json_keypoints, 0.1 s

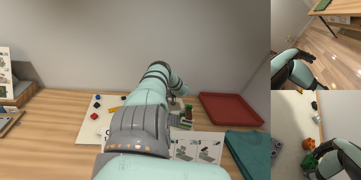R -116 -768 830, -11 -17 -98, 85 -53 0, 33, tips 13 17 104, 20 61 105, 5 62 105. L 306 152 921, -5 0 -100, -100 0 5, 81, tips 13 10 103, 18 -89 104, 3 -89 105. Base. Head -84 38. Camera 33 -89 1446, 4 -78 -62, -99 -11 6
{"right": {"points": [-102.4, -747.2, 947.4, -138.0, -753.8, 830.0, -93.4, -781.7, 829.8], "thumb": [13.1, 16.6, 104.4], "index": [20.1, 61.4, 105.0], "middle": [5.3, 62.0, 104.8]}, "left": {"points": [311.8, 152.5, 1041.2, 255.5, 152.3, 924.0, 355.9, 152.4, 918.8], "thumb": [12.7, 10.3, 103.3], "index": [17.8, -89.0, 104.3], "middle": [3.5, -89.5, 105.3]}, "base": [0.0, 0.0, 0.000], "head": [-1.465, 0.664]}

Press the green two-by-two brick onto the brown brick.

{"right": {"points": [-102.1, -747.1, 947.9, -134.6, -755.7, 830.5, -96.2, -779.8, 830.4], "thumb": [13.1, 20.6, 104.4], "index": [20.1, 57.4, 105.0], "middle": [5.3, 58.0, 104.8]}, "left": {"points": [311.7, 152.5, 1041.2, 255.4, 152.2, 923.9, 355.9, 152.3, 918.8]}, "base": [0.0, -0.2, 0.000]}
